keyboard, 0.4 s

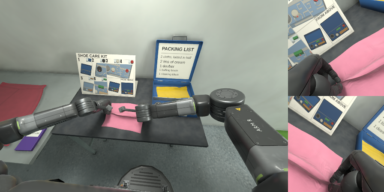R -22 592 360, -9 100 0, 10 0 99, 1, tips 14 28 124, 18 42 122, 7 45 63, -10 42 56, -22 42 51. L -222 591 382, 9 100 -1, -11 0 -99, 0, tips 16 -38 123, 17 -53 124, 7 -45 62, -10 -42 56, -22 -42 51. Base. Head 5 48. Camera 632, 0 75 66, 100 0 0

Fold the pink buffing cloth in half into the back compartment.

R> r16 w1 x1 L> a1 r17
